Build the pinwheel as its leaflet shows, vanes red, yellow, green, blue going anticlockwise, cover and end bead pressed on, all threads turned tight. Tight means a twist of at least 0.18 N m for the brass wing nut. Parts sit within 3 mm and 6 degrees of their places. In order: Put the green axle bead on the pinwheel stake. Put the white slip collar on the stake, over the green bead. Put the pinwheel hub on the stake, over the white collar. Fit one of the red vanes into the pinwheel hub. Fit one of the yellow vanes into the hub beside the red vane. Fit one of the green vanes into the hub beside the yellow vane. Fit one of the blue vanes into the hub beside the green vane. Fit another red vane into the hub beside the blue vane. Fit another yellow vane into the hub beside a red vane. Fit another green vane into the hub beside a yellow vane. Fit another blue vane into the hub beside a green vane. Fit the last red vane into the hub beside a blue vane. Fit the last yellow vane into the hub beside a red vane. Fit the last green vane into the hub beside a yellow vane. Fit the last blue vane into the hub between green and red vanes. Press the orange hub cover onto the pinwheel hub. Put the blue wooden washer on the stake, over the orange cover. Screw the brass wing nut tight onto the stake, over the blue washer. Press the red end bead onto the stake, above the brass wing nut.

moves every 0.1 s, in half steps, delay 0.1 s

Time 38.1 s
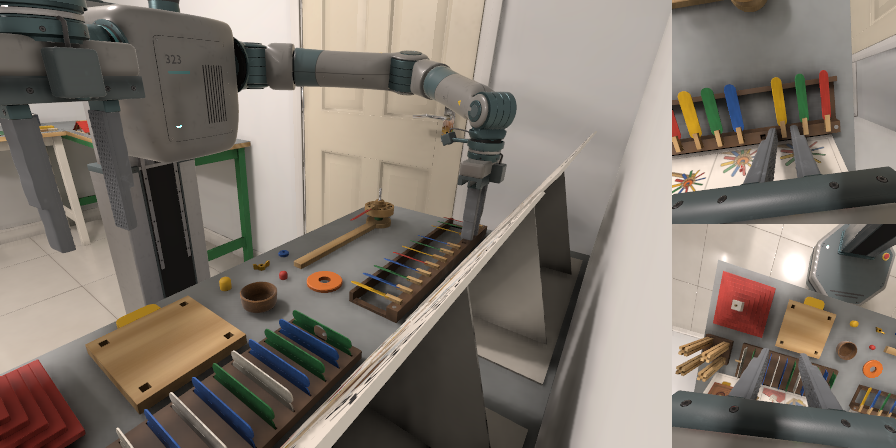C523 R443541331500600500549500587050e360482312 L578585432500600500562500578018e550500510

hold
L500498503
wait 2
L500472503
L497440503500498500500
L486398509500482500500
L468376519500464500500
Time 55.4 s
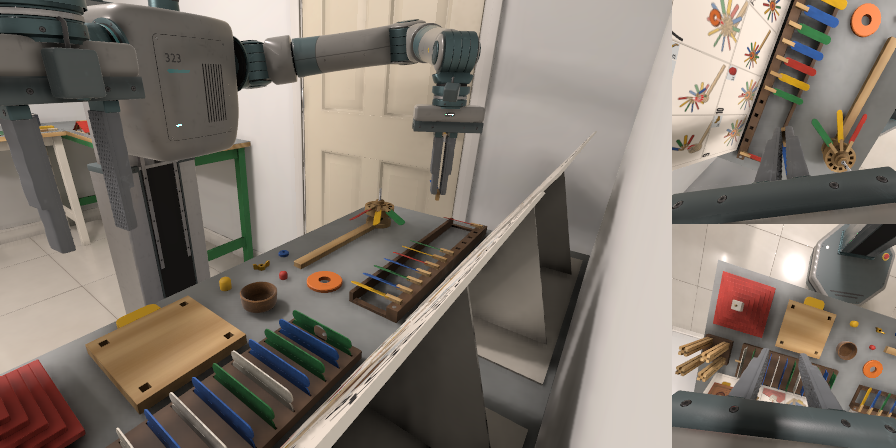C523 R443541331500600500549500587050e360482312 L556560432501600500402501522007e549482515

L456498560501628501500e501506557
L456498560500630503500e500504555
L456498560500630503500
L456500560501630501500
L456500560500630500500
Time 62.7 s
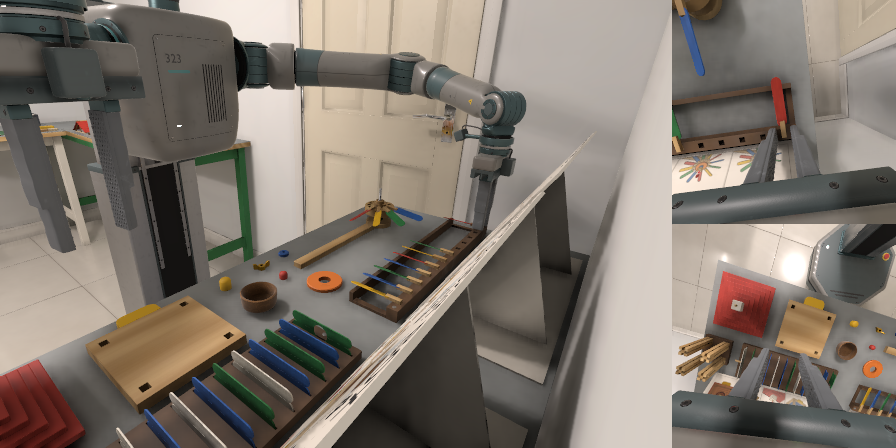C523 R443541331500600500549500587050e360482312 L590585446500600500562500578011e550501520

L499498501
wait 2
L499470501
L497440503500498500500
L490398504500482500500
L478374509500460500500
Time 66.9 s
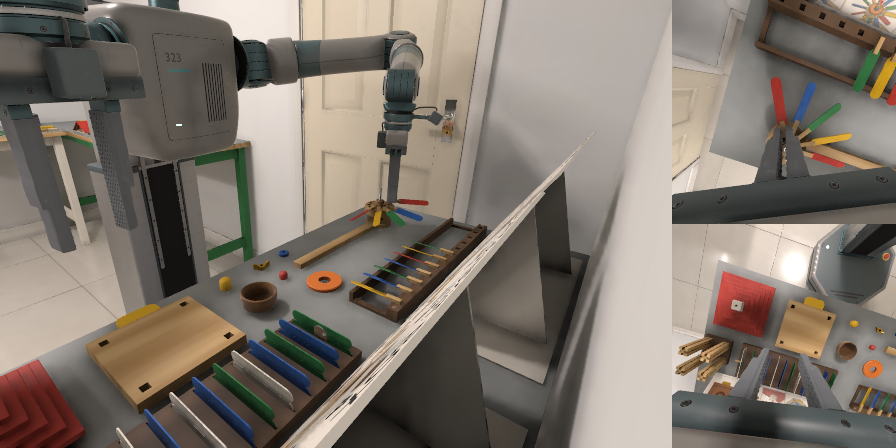C523 R443541331500600500549500587050e360482312 L538576461500600500484500401007e547486543

hold
hold
L499500501500500500510
L499500501500500500507
hold
hold
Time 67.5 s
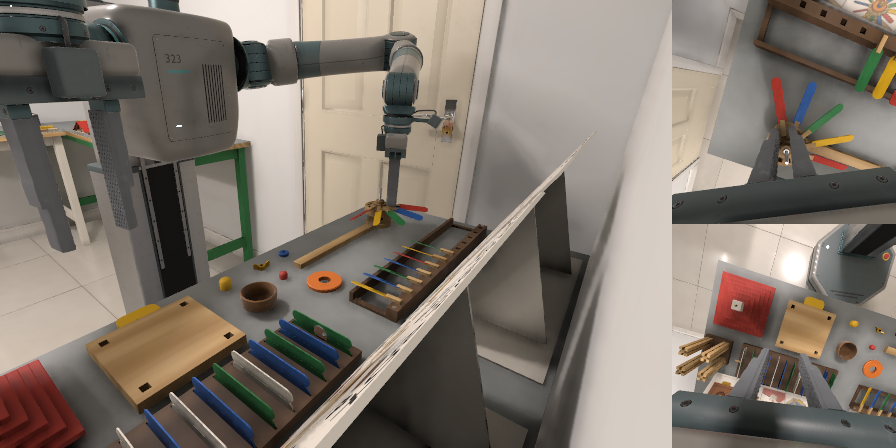C523 R443541331500600500549500587050e360482312 L538577461500600500484500401014e547486543

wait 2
L500484503
L500456503
L503426494500502500500
L505402477500506500500
L514414445500514500503
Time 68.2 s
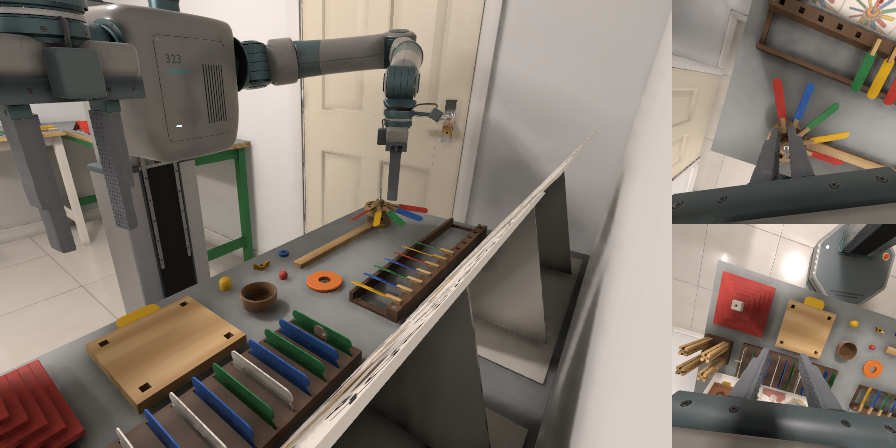C523 R443541331500600500549500587050e360482312 L538572461500600500483500401014e547484543

L529452400500524500500
L540494363500534500500e516498362
L546520342500540500500e512514340
L546530336500542500503
L546534336499542499500
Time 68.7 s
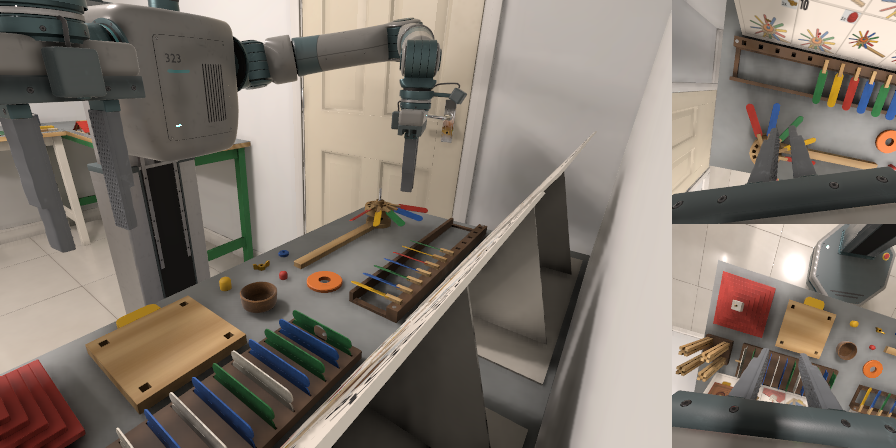C523 R443541331500600500549500587050e360482312 L545563441500600500467500406017e549480525

L546538339499540499500
L547548345497538497500
L537560372497532497500
L525570413497522497500
L515562456497512497503
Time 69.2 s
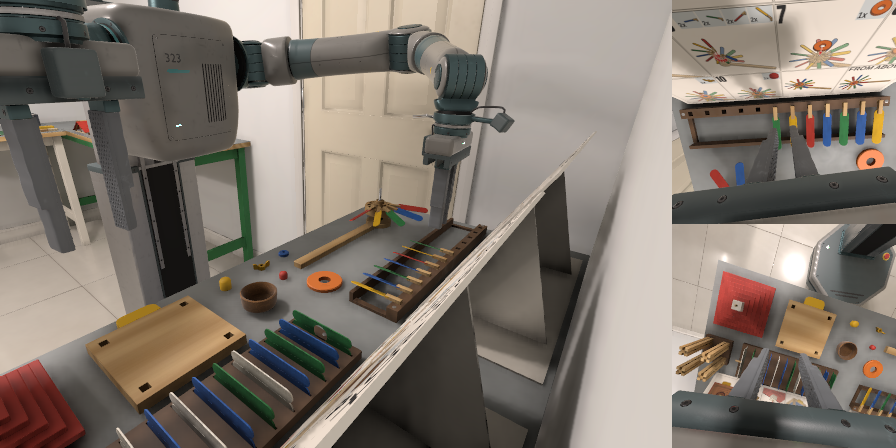C523 R443541331500600500549500587050e360482312 L554572409499600501443500418020e546488492

L507540484
hold
hold
L500500503
L500500503500500500500
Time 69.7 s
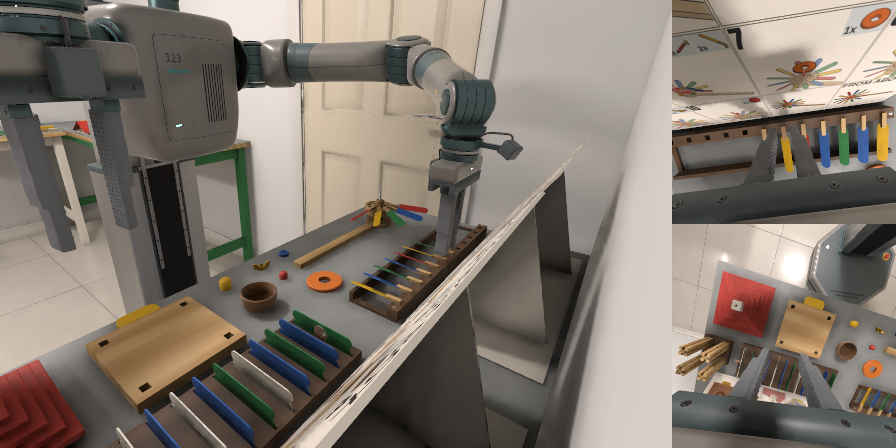C523 R443541331500600500549500587050e360482312 L556580403500600500438500421023e545494486

hold
hold
hold
L499508504
L499520504
L499528504
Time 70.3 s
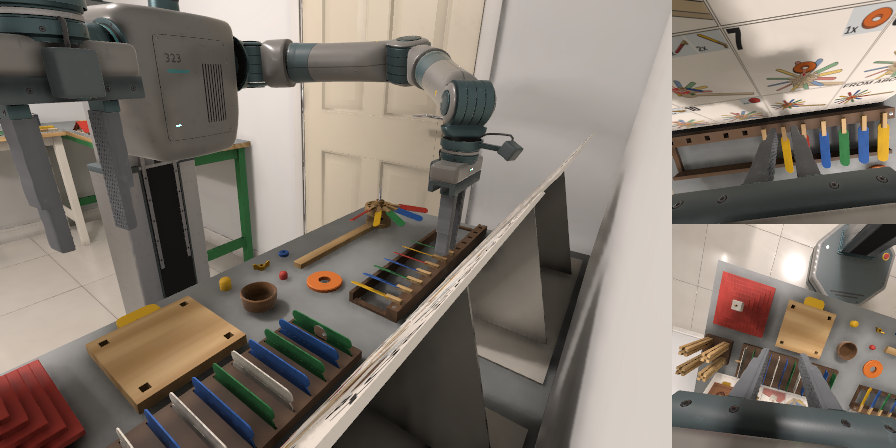C523 R443541331500600500549500587050e360482312 L556580403500600500438500421023e544494486

L500528503
L500520503
hold
hold
L499498501500500500477
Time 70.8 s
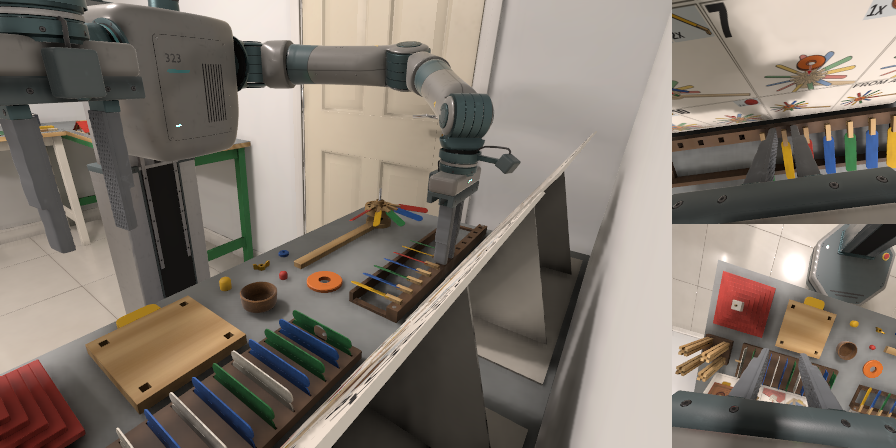C523 R443541331500600500549500587050e360482312 L556585403500600500438500421023e544497486

hold
hold
hold
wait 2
L499470504
L497438506500504500500
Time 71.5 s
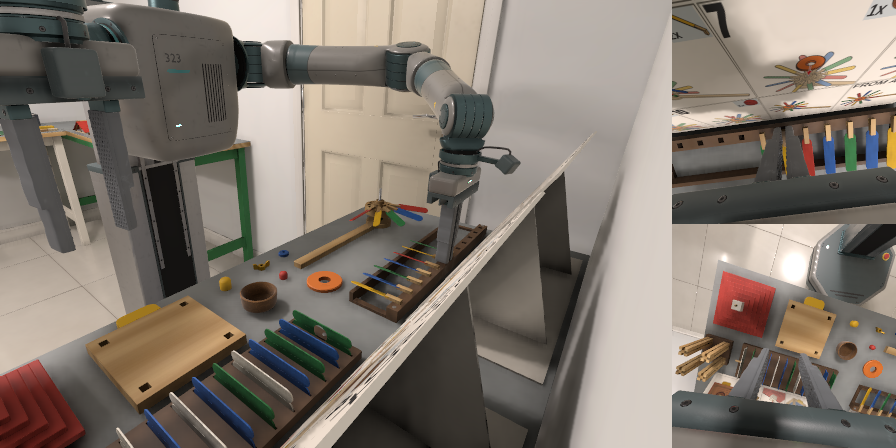C523 R443541331500600500549500587050e360482312 L556585403500600500438500421007e544497485

L495396520499516499500
L489374540500536500500
L480380575500568500500e516428576
L469406604501600501500e517440600
L464442627501620501500
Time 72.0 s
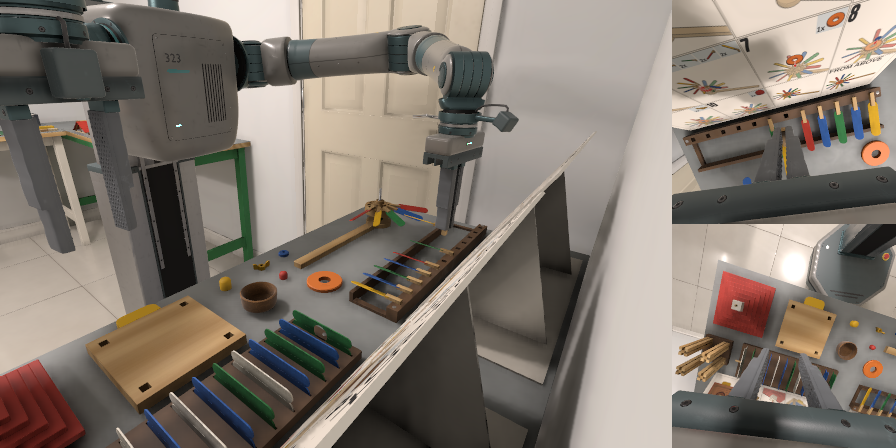C523 R442541331500600500549500587050e360482312 L555567408501600500426500433007e546486493

L460472637501630501500
L460490639503634503500
L459496641503634503500
L457498639503636503500
L459500641501636501500e494512630
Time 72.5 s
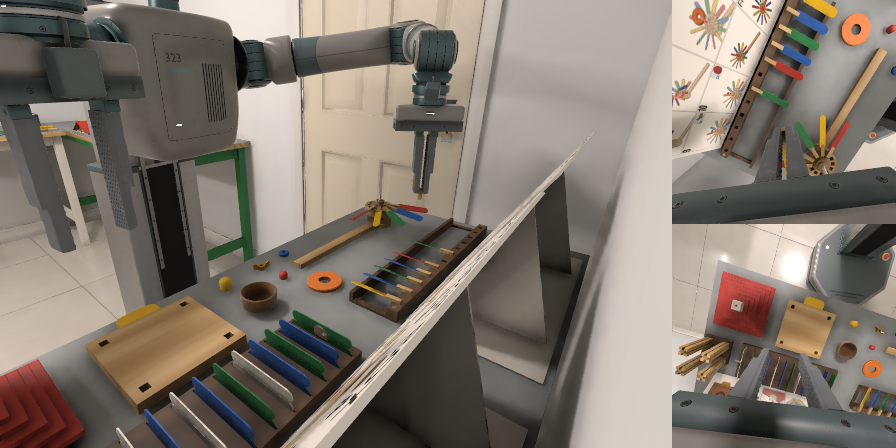C523 R443541331500600500549500587050e360482312 L547560434501600500401501515007e549482519

L460504639501634501500e487510632
L460510634501628501500e483516625
L468530605501602501500e483522595
L477544573501570501500e488528561
L488540538e495522528
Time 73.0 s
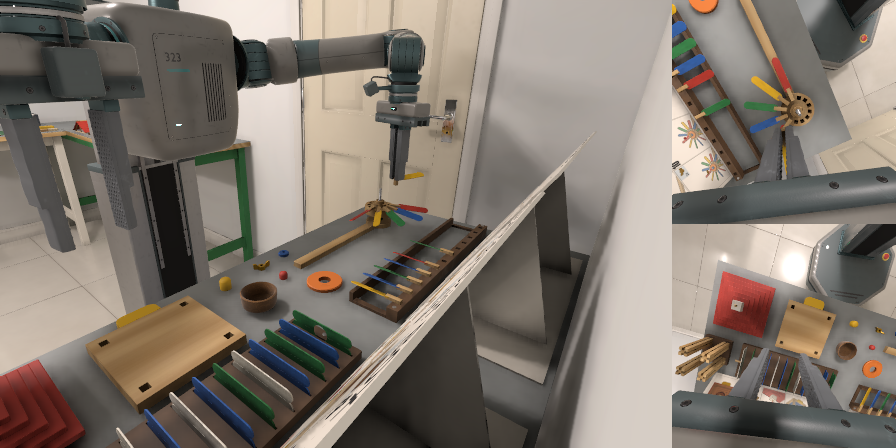C523 R442541331500600500549500587050e360482312 L539561460501600499450501587007e546485545

L495524517501516501500e499514510
Le501510501
hold
hold
hold
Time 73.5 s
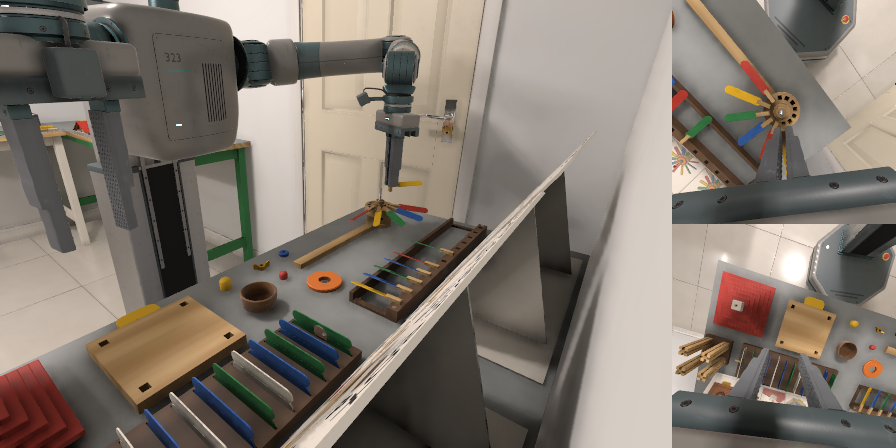C523 R443541331500600500549500587050e360482312 L538566465500600500465500594007e546488549

hold
L500516503
L500532503500502500500
L500546503
L500548500
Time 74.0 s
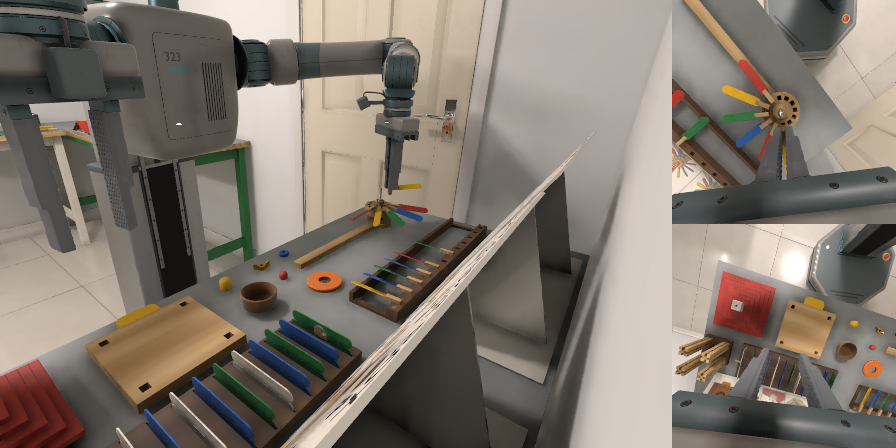C523 R443541331500600500549500587050e360481312 L538569465500600500465500594007e546489549

L500542500
L499532501
L499518501
hold
hold
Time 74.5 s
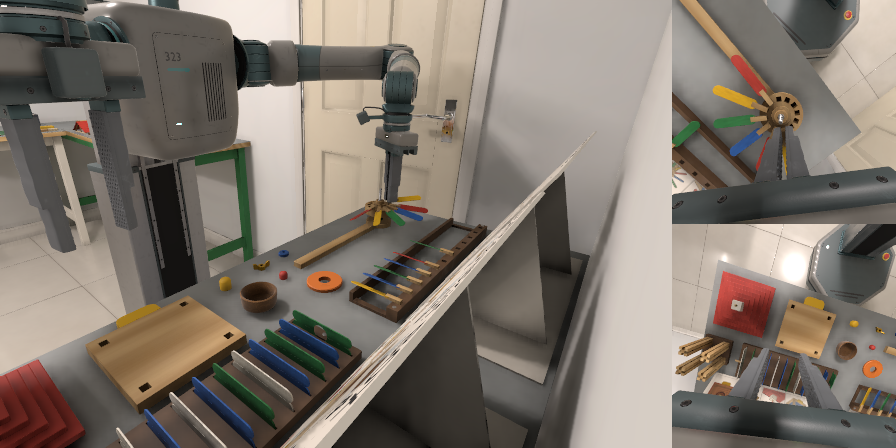C523 R443541331500600500549500587050e360481312 L538577465500600500466500594007e546494548

hold
hold
L499500501500500500510
L497498503500500500507
hold
hold
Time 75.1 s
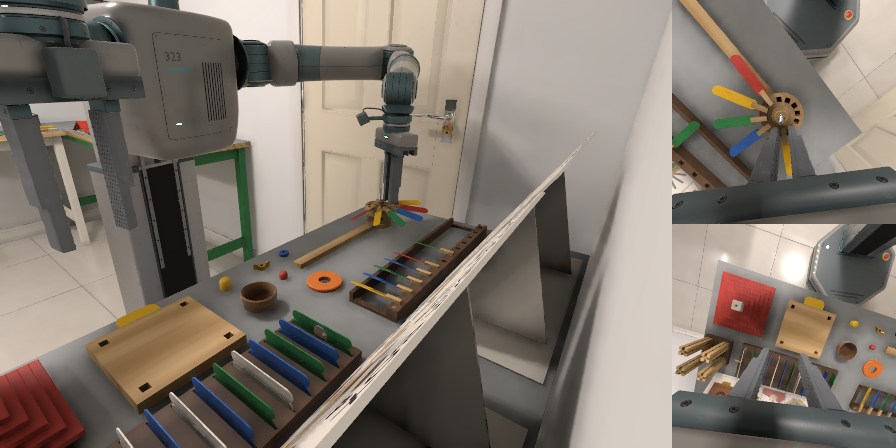C523 R443541331500600500549500587050e360481312 L538577465500600500466500594014e546494548

hold
hold
L500486503
L500464503
L501434499500498500500e499462496
L503408491500490500500e498448490
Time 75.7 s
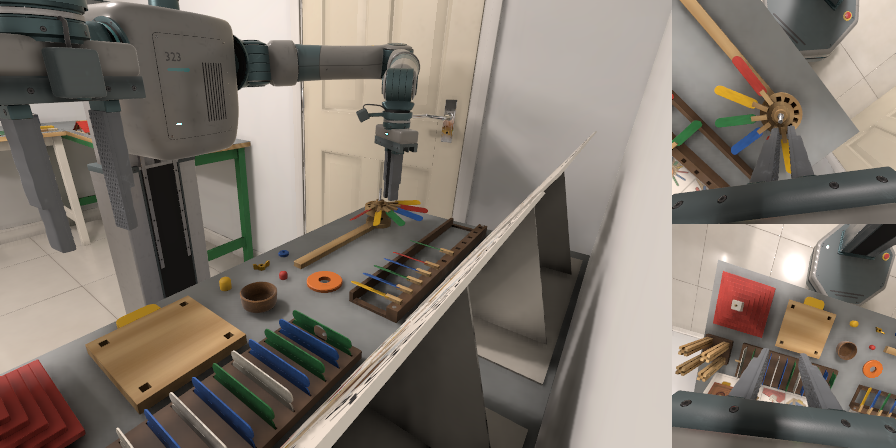C523 R443541331500600500549500587050e360481312 L538574465500600500466500594014e546493549

L512412470500466500500e502448472
L524440440500432500500e510466440
L535476414500404500503e515482412
L542502399500388500500
L545516393499382499500
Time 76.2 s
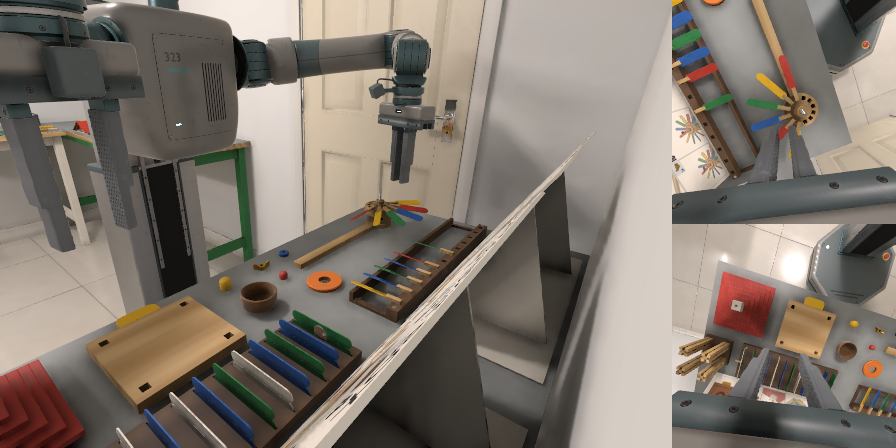C523 R443541331500600500549500587050e360482312 L542561455500600500433499574017e547485541

L545520393499378499500
L543522394499378499503
L545522393500378497500e502512388
L545524393500378497500e496508385
L545524393500378497500
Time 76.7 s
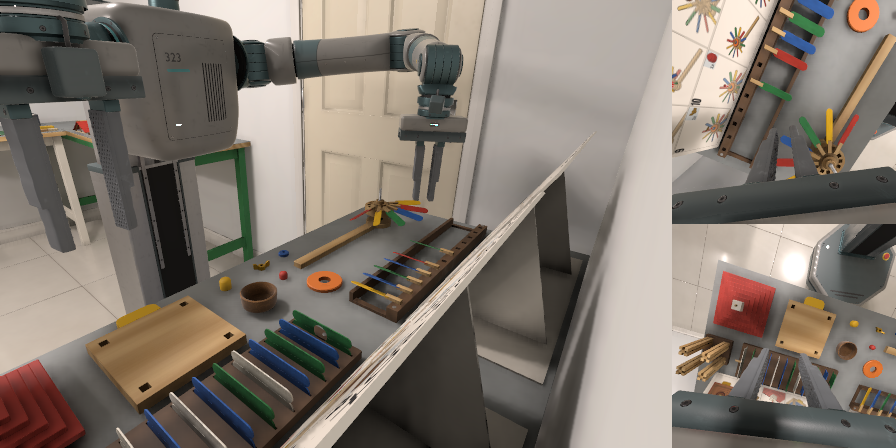C523 R443541331500600500549500587050e360482312 L552566433499600501400499499020e550486520

L545532396499380499500
L545544399499384499500
L537556419499404499503
L524562446500434497500
L512554473499464496500
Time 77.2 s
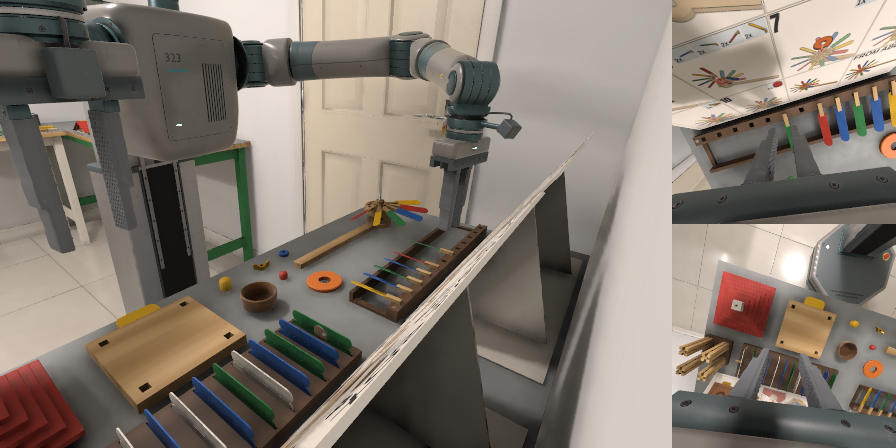C523 R443541331500600500549500587050e360482312 L560574413499600501430500428023e547490497

hold
L501514499
hold
hold
hold
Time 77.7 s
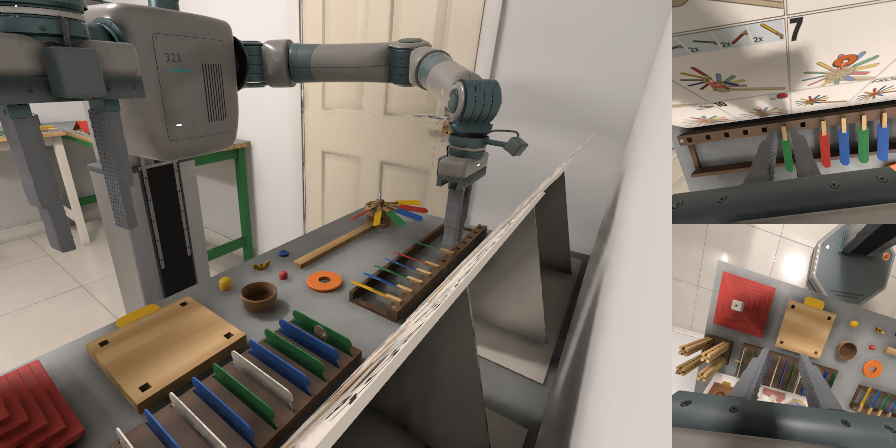C523 R443541331500600500549500587050e360482312 L561580410500600500438500421023e547494493

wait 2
L499510504
L500520503
L501530504
L500530503500502500500
hold
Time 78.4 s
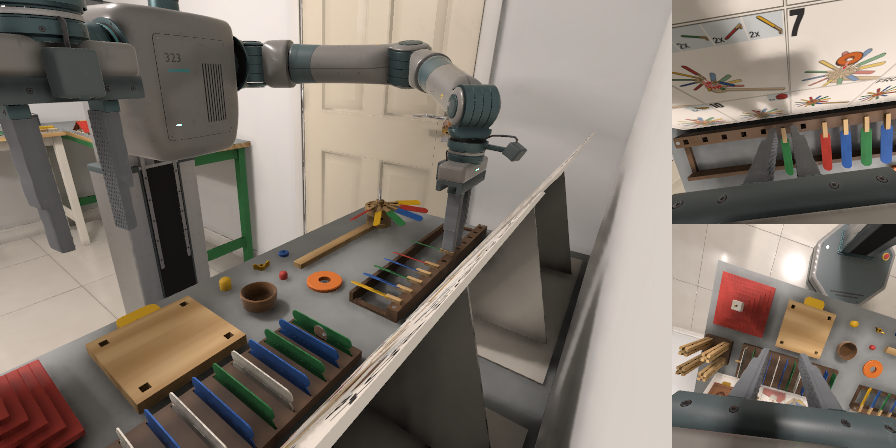C523 R442541331500600500549500587050e360482312 L562582410500600500438500421023e547496492

L500510503
hold
L500500503500500500477
hold
hold
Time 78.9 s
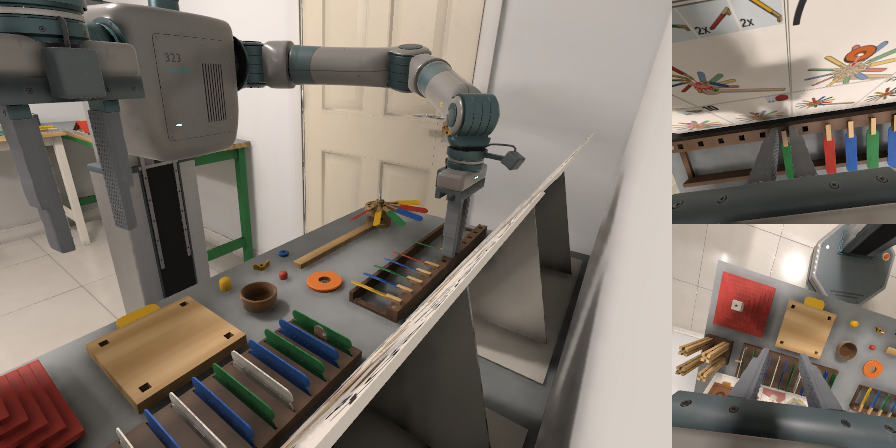C523 R443541331500600500549500587050e360482312 L562585410500600500437500422007e546498492

L497498503
hold
hold
hold
L500474503
L499448504
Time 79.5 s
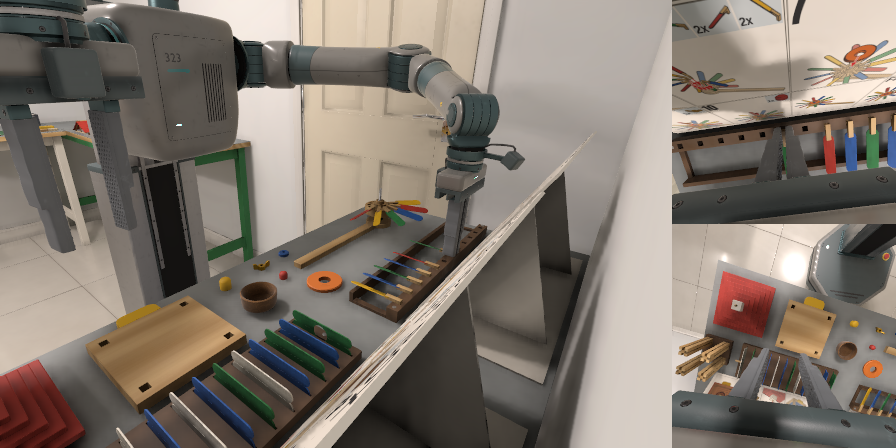C523 R443541331500600500549500587050e360482312 L562585410500600500438500422007e546498492

L496410510500506500500
L489388523500516500500
L477384553499540501500
L463396584499564501500e512436586
L451428614501586501500
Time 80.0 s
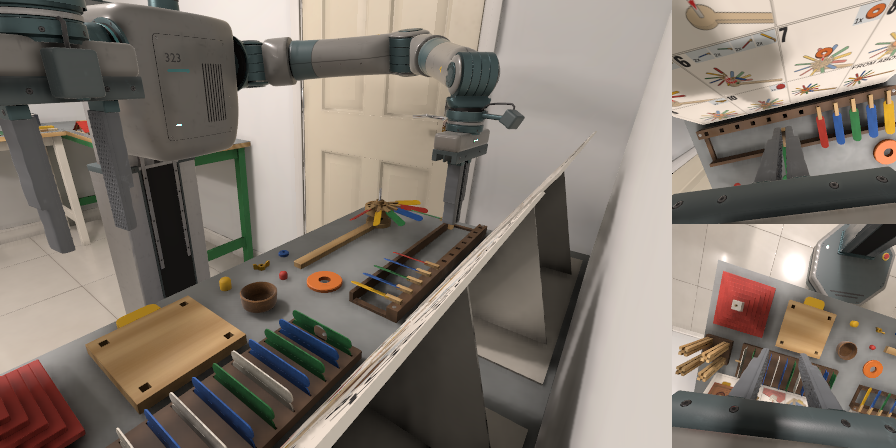C523 R442541331500600500549500587050e360482312 L560567415501600500428500430007e547489497

L443456631501600501500
L438482643501610501500
L436494647501614501500
L436498647503614503500
L436500647503614503500
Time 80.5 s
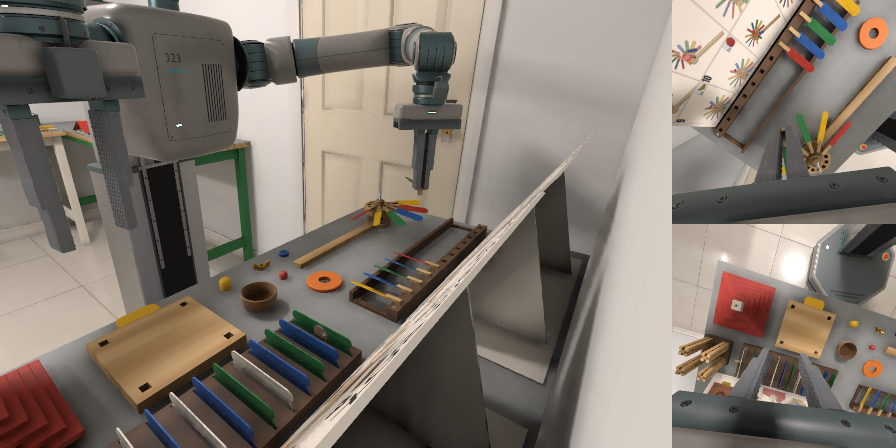C523 R443541331500600500549500587050e360482312 L548560441501600499400501495007e549483523

L438506643503610503500e481508629
L442516633501602501500
L455530598501576501500
L470542563501548501500
L485536530501524501500
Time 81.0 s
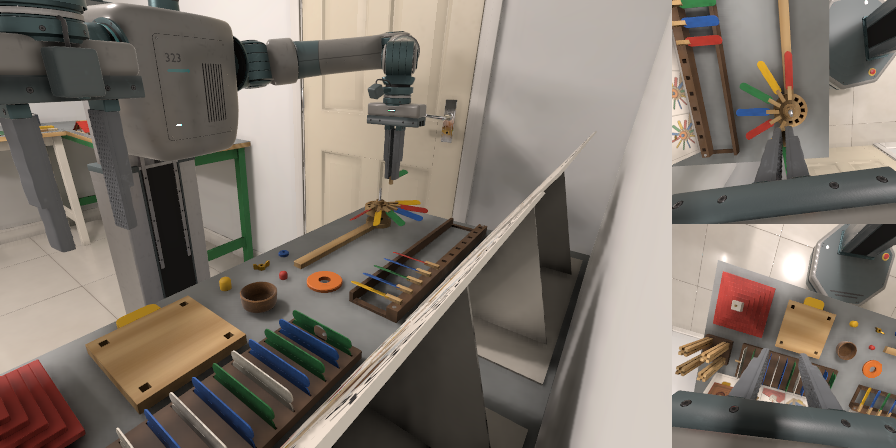C523 R442541331500600500549500587050e360482312 L537562466501600499419501559007e545485549

hold
hold
hold
hold
hold
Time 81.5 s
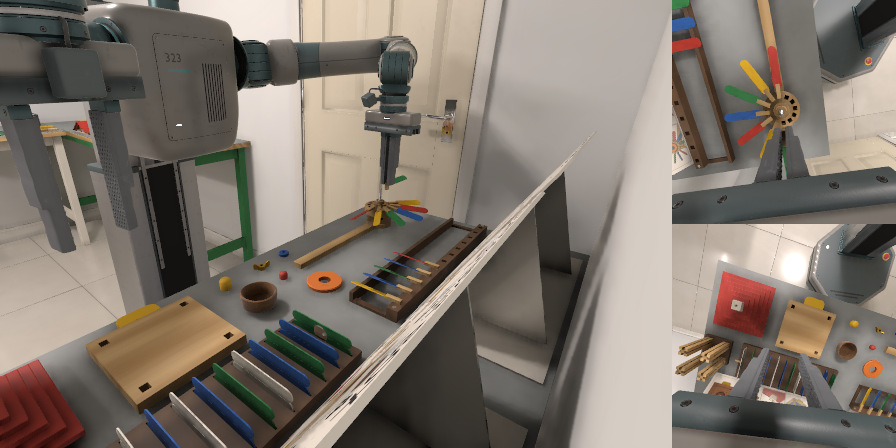C523 R443541331500600500549500587050e360482312 L536566468500600500424500565007e545488552

L499516501
L499534501
L499548501
L499548501
L499542501
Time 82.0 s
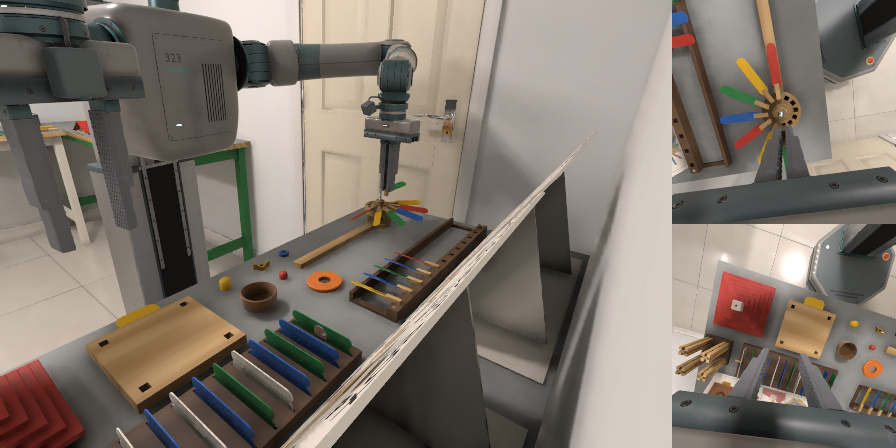C523 R443541331500600500549500587050e360482312 L536572468500600500424500564007e545490552

L499532501
hold
L500508503500500500500
hold
hold
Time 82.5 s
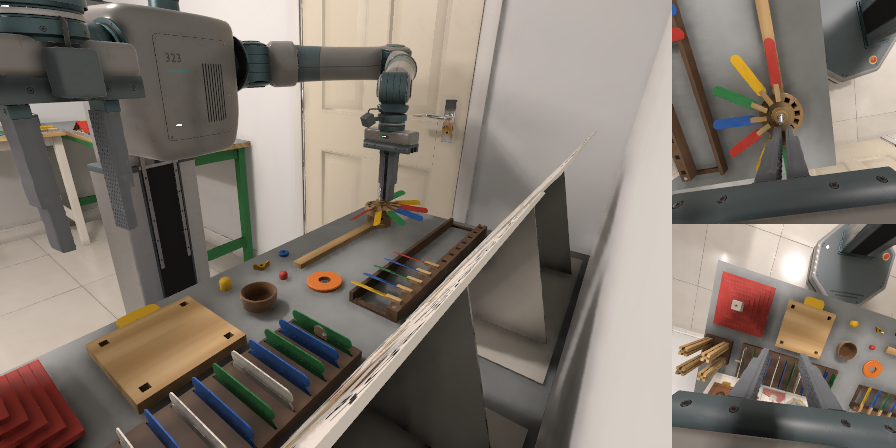C523 R443541331500600500549500587050e360482312 L536577468500600500424500565007e545494551

hold
L499500501500500500510
L499500501500500500507
hold
hold
hold
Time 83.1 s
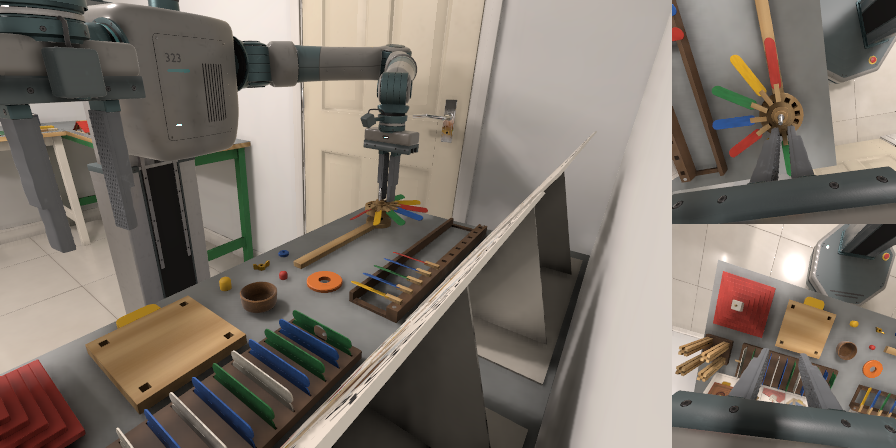C523 R443541331500600500549500587050e360482312 L536577468500600500424500565014e545494551

hold
L499484501
L499460501
L499432499500498500500e499462501
L500406492500494500500e499448496
L504412462500476500500e506448462
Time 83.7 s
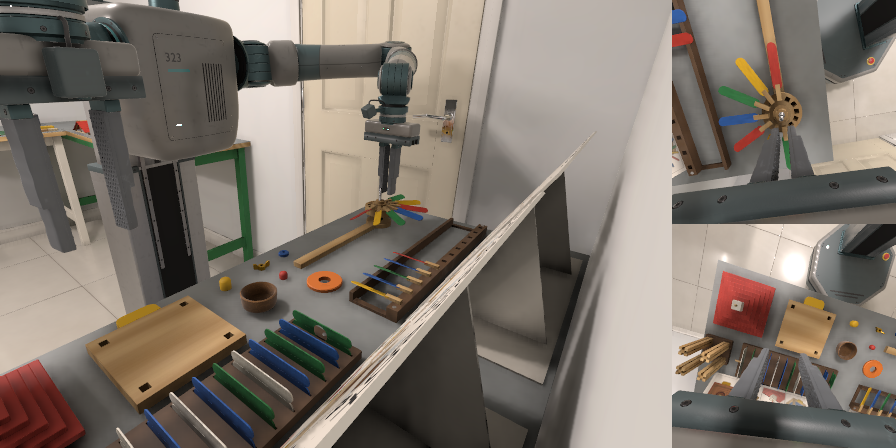C523 R443541331500600500549500587050e360482312 L536570468500600500423500564014e545491552

L508440416500450500500e517462413
L512476375500426500503e524480371
L514504350500414500500e522492344
L515516343500408500503
L514522341499406499500
